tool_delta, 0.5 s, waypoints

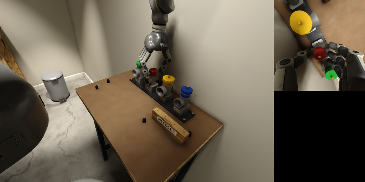R 94 323 601, -2 100 -4, -99 -2 -13, 51, tips 0 -38 176, 30 36 178, 0 36 178, -30 36 178. Camera 458, 2 61 79, 100 -3 0

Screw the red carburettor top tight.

R499500500500500497481t500511500i500489500m500489500r500489500
